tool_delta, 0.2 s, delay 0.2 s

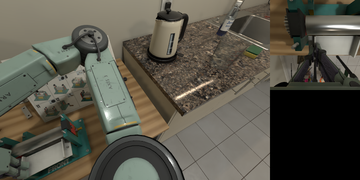R -346 429 22, 0 100 0, 89 0 46, 3. Base. Head 2 52. Camera 1340, 0 79 62, 100 0 0

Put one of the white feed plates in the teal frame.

R500500502500500500510 B500500500
